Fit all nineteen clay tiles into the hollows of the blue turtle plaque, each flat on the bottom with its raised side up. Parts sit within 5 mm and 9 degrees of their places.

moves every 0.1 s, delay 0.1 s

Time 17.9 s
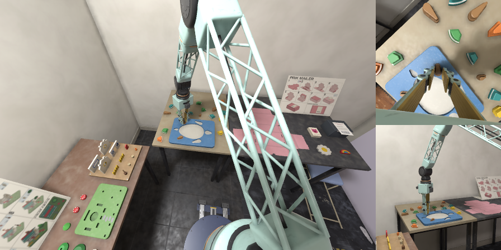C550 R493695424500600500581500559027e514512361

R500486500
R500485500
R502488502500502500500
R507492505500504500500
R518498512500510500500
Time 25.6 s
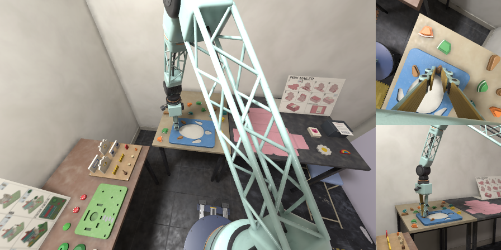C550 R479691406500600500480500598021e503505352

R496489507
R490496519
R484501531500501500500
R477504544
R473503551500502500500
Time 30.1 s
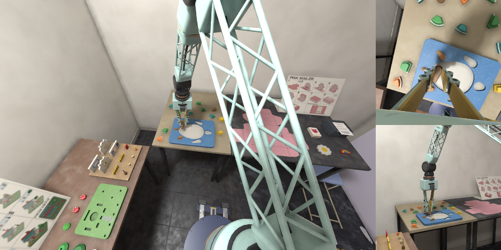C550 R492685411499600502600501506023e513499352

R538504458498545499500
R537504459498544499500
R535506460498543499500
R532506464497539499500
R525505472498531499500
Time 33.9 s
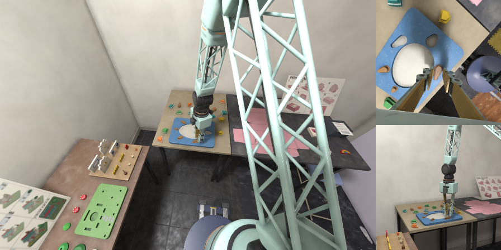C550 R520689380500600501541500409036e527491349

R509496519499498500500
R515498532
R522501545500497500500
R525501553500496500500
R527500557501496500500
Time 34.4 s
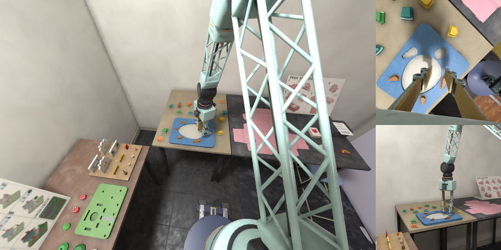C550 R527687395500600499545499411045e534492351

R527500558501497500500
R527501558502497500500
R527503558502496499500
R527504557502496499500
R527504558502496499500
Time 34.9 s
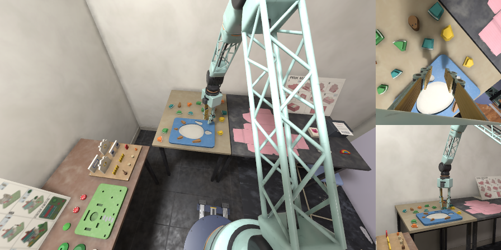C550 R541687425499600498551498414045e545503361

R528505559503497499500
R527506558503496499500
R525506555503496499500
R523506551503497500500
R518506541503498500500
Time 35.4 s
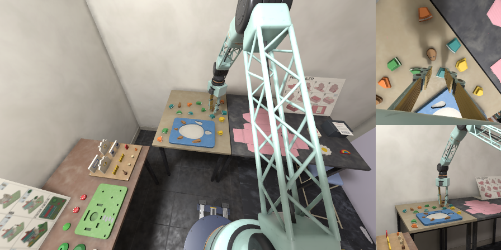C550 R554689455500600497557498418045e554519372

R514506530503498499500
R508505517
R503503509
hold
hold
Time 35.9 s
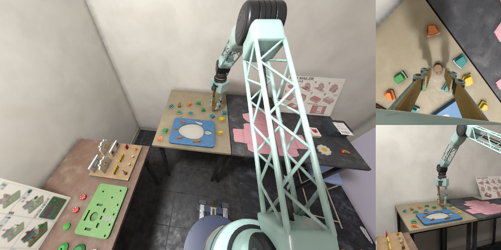C550 R559692466500600499558499419045e558530378

hold
R500500500
R500501500
R500504500
R500508501
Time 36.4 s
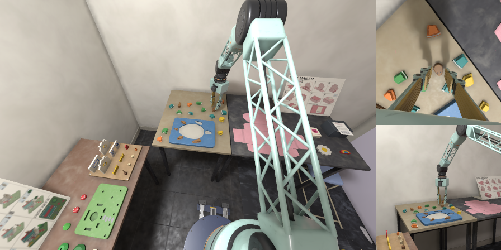C550 R559692466500600500558500419045e558529378

R499511501
R499511500
R500509500
R500506500500500500483
hold
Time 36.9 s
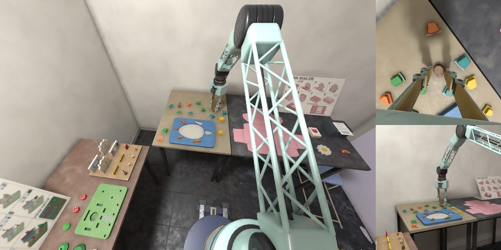C550 R559697466500600500558500419045e558532379

hold
hold
hold
hold
R500499500
R500495500
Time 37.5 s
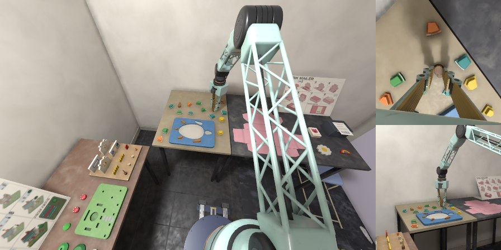C550 R559697466500600500558500419031e558533379

R500489500
R500485498500498500500
R498484493500494500500
R495485482500485500500
R491488471500475500500
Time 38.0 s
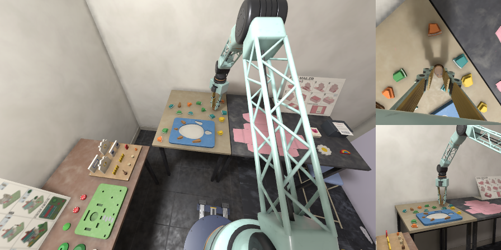C550 R559691464500600500563500422031e558528377

R488490460499465500500
R485493452499459500500
R484494449499457500500
R485495449498457500500
R485496449498456500500
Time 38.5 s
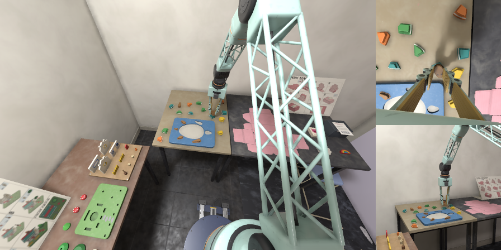C550 R552687442500600502598500479031e554511368

R484497448497455500500
R484499446497455500500
R485502448497455500500
R485504450498457500500
R486505454498460500500
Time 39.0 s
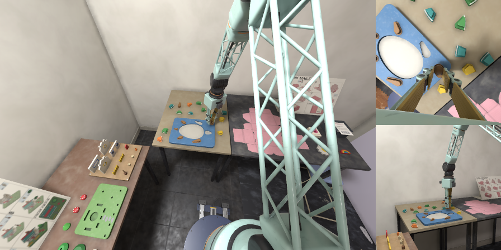C550 R544687414500600502582499557031e548499358

R489506462498468500500
R492505472497476500500
R495503483497485500500
R498503492498493500500
hold
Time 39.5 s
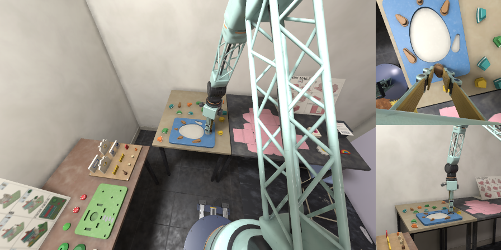C550 R540689399500600501548499588031e544494355

hold
hold
hold
hold
R500502500
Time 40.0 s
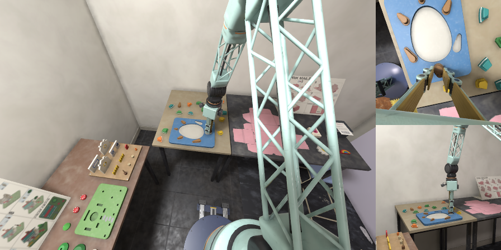C550 R540689399500600500548500588031e544495355

R501504500
R501505500
R501505500
R500504500
R500504500
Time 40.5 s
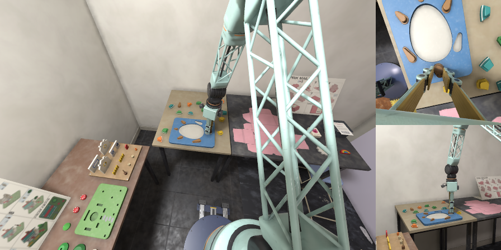C550 R540691399500600500548500588031e544496356

R500504500
R500504500
R500504500
R500504500
R500504500
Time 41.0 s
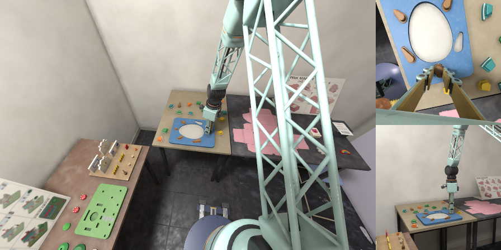C550 R540693399500600500548500588031e544498357

R500503500500500500508
hold
hold
hold
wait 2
R500496500
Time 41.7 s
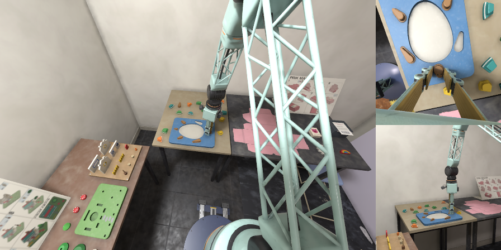C550 R540694399500600500548500588039e544499358

R500491500
R500486500
R499485500500501500497
R498487503500502500500
R495491507500503500500
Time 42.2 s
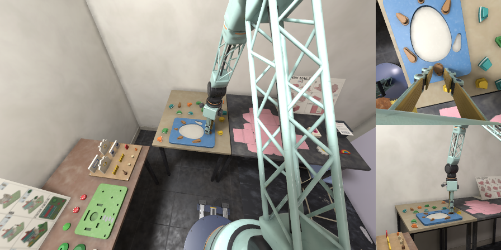C550 R540689399500600500549500587036e544495355

R487496518500508500500
R479499530500514500500
R470500542499520500500
R465501549500523500500
R462500553501525500500
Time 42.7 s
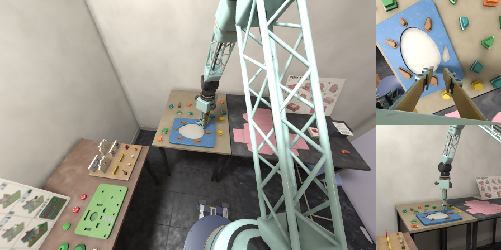C550 R530687413500600499568501573036e539498357

R461501553501525501500
R461501554502525501500
R461502554502525501500
R461503554503526501500
R461505555503525501500
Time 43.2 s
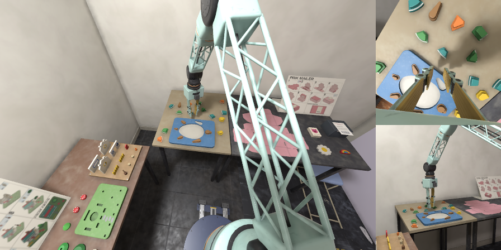C550 R512687438501600498592500540036e527512365

R461506555503525501500
R461506554503525501500
R463506551503524501500
R467507547503522501500
R473507539503518501500
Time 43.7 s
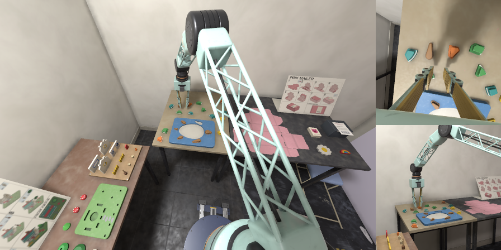C550 R490689467501600498600499492036e516535375

R480507528503513501500
R488504517503507501500
R495503509503503501500
R499501504
hold
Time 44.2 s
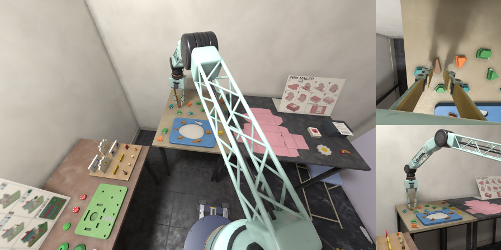C550 R482692477501600499597499475036e511551379

R500500501501500501500
hold
R500501500
R499505500
R499509500
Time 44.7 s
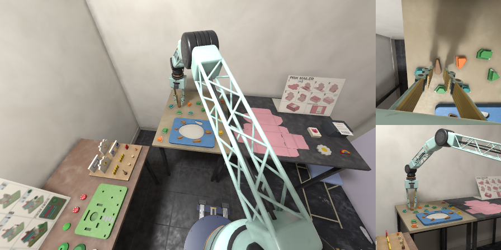C550 R482692478500600500597500475036e512550379

R499512500
R499511500
R499509500
R500506500500500500484
hold
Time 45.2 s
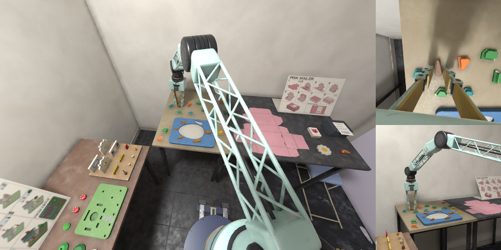C550 R482697478500600500597500475036e511553380

hold
hold
hold
hold
R500499500
R500495500
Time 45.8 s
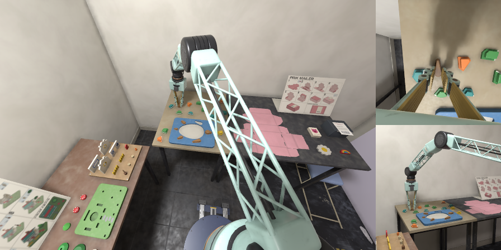C550 R482697478500600500597500475023e511553380

R500489499
R502485497500499500500
R505484493500496500500
R514485483500490500500
R523487471499484500500
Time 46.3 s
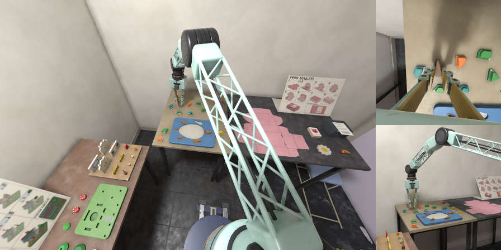C550 R483691476500600501598500479023e512548378

R532490460499477500500
R537492453498472499500
R540494448498470499500
R540495448498470499500
R541497447497470499500
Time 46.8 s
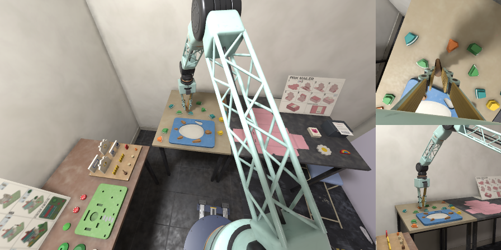C550 R501687454499600503597500524023e521523370

R540499448497470498500
R539503451497472498500
R535505455497474498500
R528506464497479499500
R520505473497485499500
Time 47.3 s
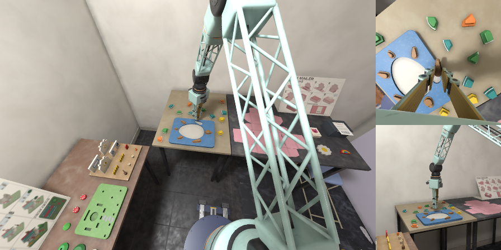C550 R521688428499600502573499568023e532506362

R512503485498491499500
R506502493499495499500
R502501498499498499500
hold
hold
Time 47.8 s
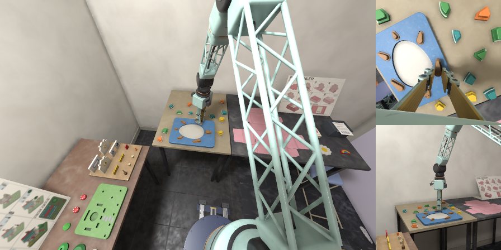C550 R525689423500600500564500577023e536504361

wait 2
R500502501500499500500
R501504501500498500500
R501506501500498500500
R500505500
R499505500
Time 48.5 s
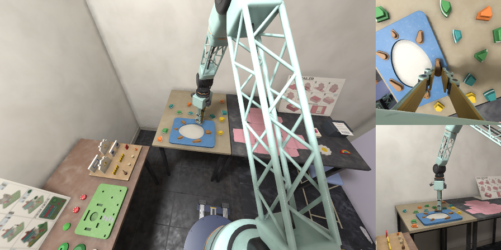C550 R526690423500600500563500578023e535505362

R500504500
R500504500
R500504500
R500505500
R500505500
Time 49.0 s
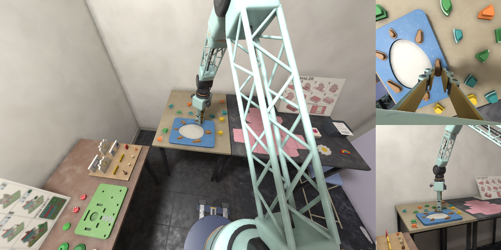C550 R525693423500600500563500578023e535507363

R500504500
R500502500500500500510
R500500500500500500508
R500500500
hold
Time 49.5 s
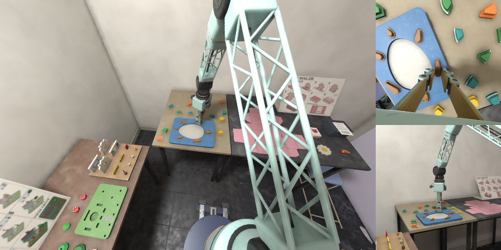C550 R525694423500600500563500578026e535508364

hold
hold
R500495500
R500491500
R500486500
R500486500500500500540
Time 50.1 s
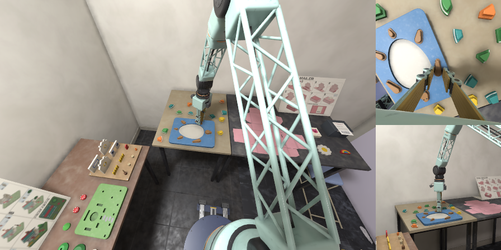C550 R525693423500600500563500578031e535507363

R502487502500499500540
R505489506500496500540
R513494516499491500540
R521498526499485500530
R529501537500480500500
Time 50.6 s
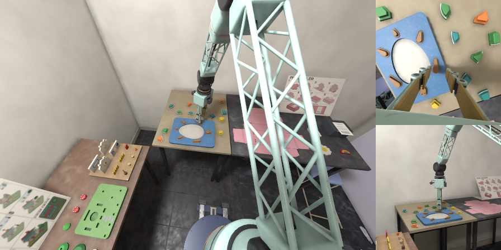C550 R528687426500600500558500582060e537504361

R535501543501476500500
R538501546501474500500
R539501547501474500500
R538501547501474500500
R538502547502474500500
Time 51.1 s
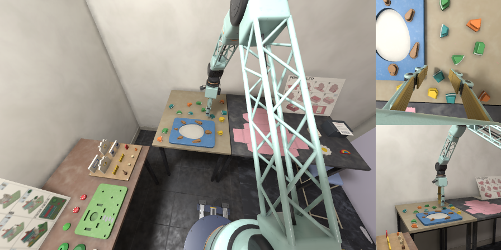C550 R545687447499600498519502598076e550515370

R539504547502473499500
R538505547503474499500
R538505547503474499500
R538506547503474499500
R536506545503475500500
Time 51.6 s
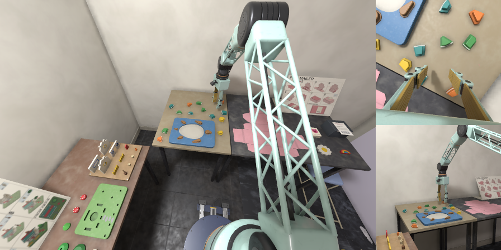C550 R565688472499600498471502596076e562533379

R533507542502477500500
R527507533502482499500
R519507525503487499500
R511504515503492499500
R506503508503496499500
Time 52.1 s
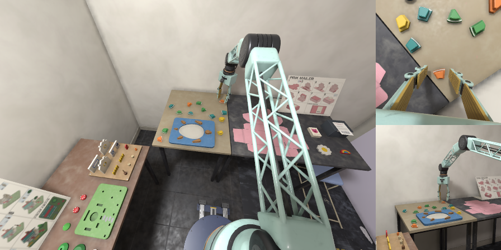C550 R580691490499600497438501579076e571555387

R501501503
hold
hold
hold
R500501500500500500470
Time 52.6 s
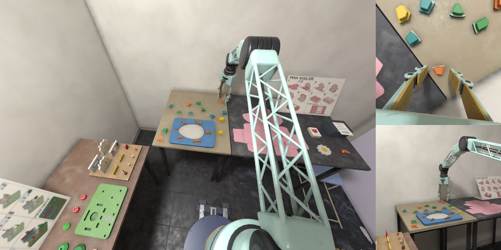C550 R581692493500600500435500576076e571556387

R499501500
R499504500
R499506500
R500509500
R500510500
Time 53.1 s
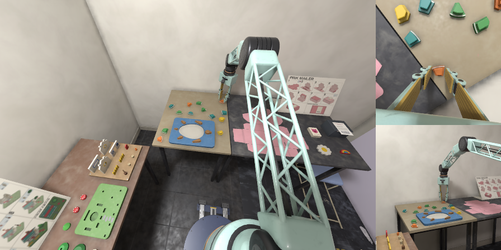C550 R581693493500600500435500576046e571556387

R500509500
R500508500
hold
R500502500500500500484
hold
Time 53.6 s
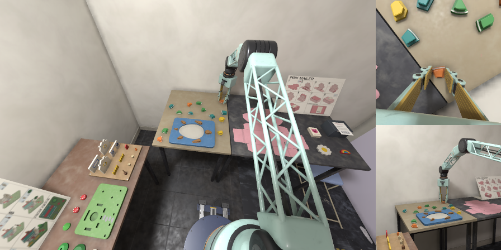C550 R581697492500600500435500576046e571559388

hold
hold
hold
hold
R500499500500500500497
R500494500
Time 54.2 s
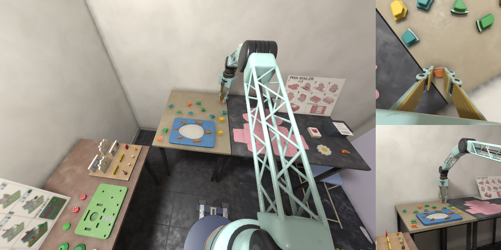C550 R581697492500600500435500576032e571559388

R500489499500501500500
R498485498500502500500
R494485495500504500500
R485486487500510500500
R475487477500517500500
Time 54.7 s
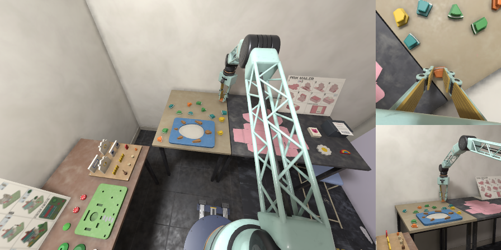C550 R579691491500600500439500579032e571554386

R464490468500524500500
R458492462499529500500
R454494459499532500500
R454495459498532500500
R454496459498532501500
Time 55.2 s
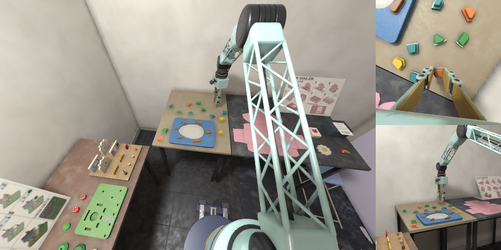C550 R560687473500600502483498599032e560532379

R454496459498531501500
R454496458498531501500
R453496459497532501500
R454497459497532501500
R455498460498532501500
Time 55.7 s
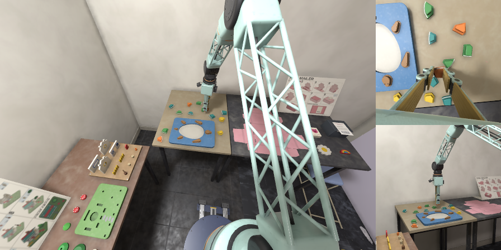C550 R536685451501600502540498592032e545516370

R454500459498531501500
R454502459498531501500
R454505460498531501500
R455505460498531501500
R457505461498530501500
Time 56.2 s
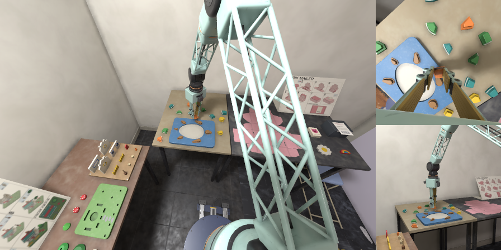C550 R512686430501600502583498556032e529506361

R460506464498528501500
R468505472498522501500
R476505480499516501500
R486504489499509502500
R493503495499504502500
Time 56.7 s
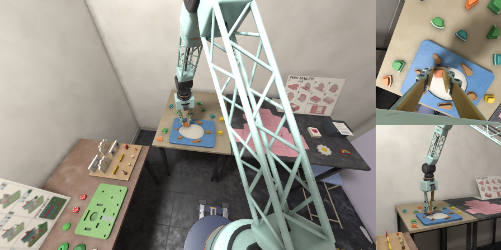C550 R496688414501600501598499518032e515503355

hold
hold
R500500500499500500500
hold
hold
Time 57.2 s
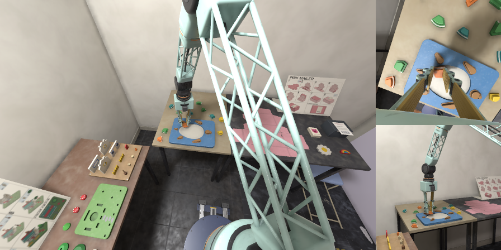C550 R495689414500600500599500516032e514504355

hold
R500501501
R500504501
R500505500
R500505500
R500504500
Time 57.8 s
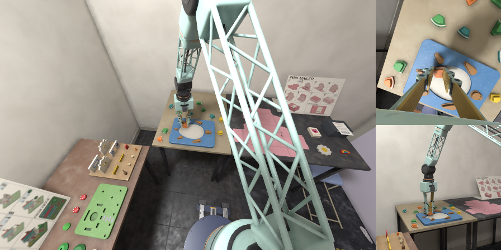C550 R495691414500600500599500516032e514505356

R500505500
R500505500
R500504500
R500504500
R500504500
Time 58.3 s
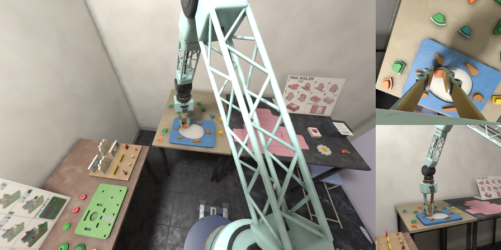C550 R495693414500600500599500516032e514506357

R500504500
R500503500500499500508
hold
hold
hold
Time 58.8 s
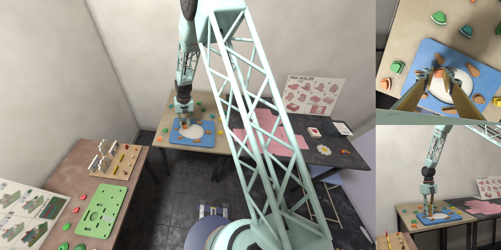C550 R495694414500600500599500517032e513508358

hold
hold
R500495500
R500491500
R500486500
R501486500500500500503
